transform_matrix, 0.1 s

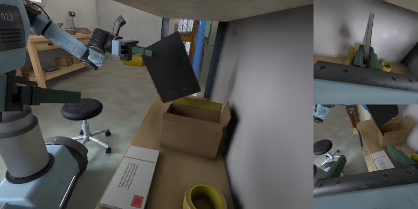R 380 -317 912, 45 80 -39, 89 -44 12, 110. L 576 -35 957, 92 -38 -10, -38 -93 0, 13. Camera 560 -609 1041, 8 89 -44, 100 -6 6
right matrix: 0.072 0.890 0.449 0.380 0.406 -0.438 0.802 -0.317 0.911 0.125 -0.393 0.912; gripper: 0.110
left matrix: 0.089 -0.378 0.922 0.576 -0.036 -0.926 -0.376 -0.035 0.995 0.000 -0.096 0.957; gripper: 0.013

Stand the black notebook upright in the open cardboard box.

right matrix: 0.072 0.890 0.449 0.380 0.405 -0.438 0.803 -0.317 0.911 0.125 -0.392 0.912
left matrix: 0.069 -0.378 0.923 0.584 -0.034 -0.926 -0.377 -0.036 0.997 -0.006 -0.077 0.955; gripper: 0.001
